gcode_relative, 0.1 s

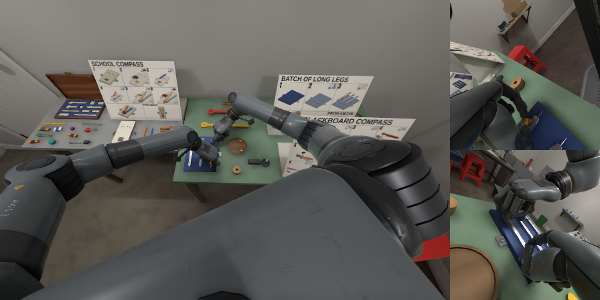R 517 -182 20, -2 15 -99, -13 98 15, 0, tips 35 77 94, 30 111 120, 6 40 65, -13 38 59. L 410 -86 24, 3 -6 -100, 61 79 -3, 3, tips 18 -32 107, 25 -58 109, 6 -45 63, -14 -43 56. Base. Head -24 61. Camera 109 -26 696, 44 -19 -88, -40 -92 0

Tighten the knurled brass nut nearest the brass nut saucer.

T2 G91 G1 X-0.7 Y0.2 Z0.1 A-0.1 B0.0 C-7.0 S0.0
